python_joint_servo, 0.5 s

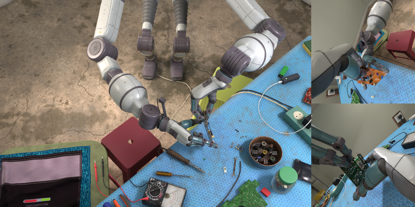R joints 105 12 -59 59 127 -31 4, 981 215 89, -23 95 -20, 95 27 15, 85, tips 21 -14 152, 21 128 153, 8 54 92. L joints 117 38 -50 83 80 -76 -50, 950 188 175, 41 12 -90, -21 98 3, 0, tips 20 -48 153, 28 -64 154, 5 -65 155. Torso joints 168. Camera 1746 44 1397, -56 -3 -83, -6 100 0
right.servo_j([1.838, 0.205, -1.032, 1.028, 2.221, -0.534, 0.075])
right.gripper.move(0.085)
right.move_thumb(0.021, -0.014, 0.152)
right.move_index(0.021, 0.128, 0.153)
right.move_middle(0.008, 0.054, 0.092)
left.servo_j([2.045, 0.664, -0.876, 1.445, 1.402, -1.334, -0.864])
left.gripper.move(0.000)
left.move_thumb(0.020, -0.048, 0.153)
left.move_index(0.028, -0.064, 0.154)
left.move_middle(0.005, -0.065, 0.155)
torso.move(0.168)

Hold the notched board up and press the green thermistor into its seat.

right.servo_j([1.809, 0.195, -0.998, 1.036, 2.233, -0.513, 0.052])
right.gripper.move(0.086)
right.move_thumb(0.021, -0.013, 0.152)
right.move_index(0.022, 0.133, 0.152)
right.move_middle(0.008, 0.055, 0.092)
left.servo_j([2.044, 0.665, -0.875, 1.446, 1.402, -1.332, -0.867])
left.move_thumb(0.022, -0.078, 0.140)
left.move_index(0.029, -0.045, 0.145)
left.move_middle(0.007, -0.055, 0.151)
